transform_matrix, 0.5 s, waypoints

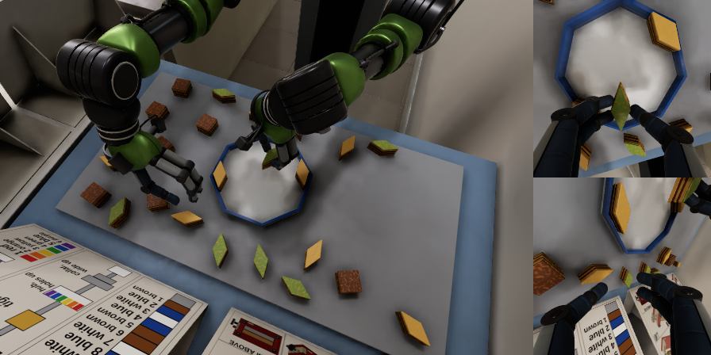R 658 -107 105, 14 64 -75, -33 75 58, 40, tips 0 -29 146, 12 28 146, -12 28 147. L 497 10 85, 0 0 -100, -46 -89 0, 19, tips 0 18 145, 12 -19 146, -12 -17 146. Base. Camera 783 116 587, -41 -17 -90, -39 92 0
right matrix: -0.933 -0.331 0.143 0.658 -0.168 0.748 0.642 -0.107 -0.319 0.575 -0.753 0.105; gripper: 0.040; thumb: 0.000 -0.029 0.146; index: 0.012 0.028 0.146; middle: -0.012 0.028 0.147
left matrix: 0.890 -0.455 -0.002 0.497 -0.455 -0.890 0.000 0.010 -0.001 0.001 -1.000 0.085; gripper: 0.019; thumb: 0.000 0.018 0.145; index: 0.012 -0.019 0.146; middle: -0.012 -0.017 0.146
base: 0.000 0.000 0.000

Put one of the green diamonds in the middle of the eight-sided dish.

right matrix: -0.462 -0.886 0.046 0.676 -0.835 0.452 0.313 -0.110 -0.298 0.106 -0.949 0.093; gripper: 0.039; index: 0.012 0.029 0.147
left matrix: 0.884 -0.467 -0.004 0.496 -0.467 -0.884 -0.002 0.008 -0.003 0.004 -1.000 0.085; gripper: 0.004; thumb: 0.000 0.016 0.145; index: 0.012 -0.017 0.146; middle: -0.012 -0.015 0.146
